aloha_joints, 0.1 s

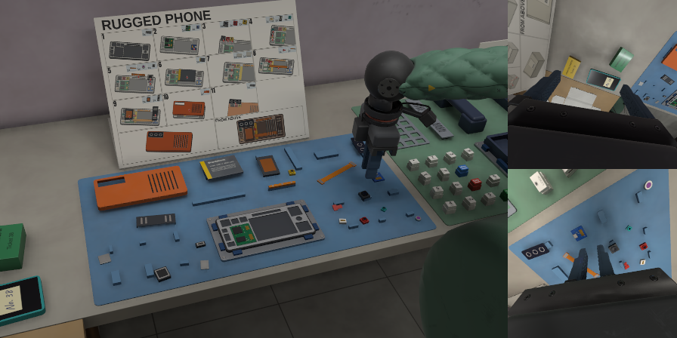R joints 116 64 -121 117 -84 78 -18, 675 -366 806, 0 0 -100, -92 39 0, 19. L joints 109 59 -94 96 -80 101 -143, 783 423 998, 0 0 -100, 0 -100 0, 110. Torso joints 465. Camera 34 266 1506, 67 -38 -64, -47 -88 4
[1.897, 1.036, -1.641, 1.673, -1.388, 1.758, -2.493, 1.00, 2.020, 1.114, -2.105, 2.039, -1.460, 1.367, -0.307, 0.18, 0.465]

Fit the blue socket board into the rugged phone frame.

[1.897, 1.036, -1.641, 1.673, -1.388, 1.758, -2.493, 1.00, 2.009, 1.139, -2.100, 2.017, -1.468, 1.375, -0.498, 0.26, 0.465]
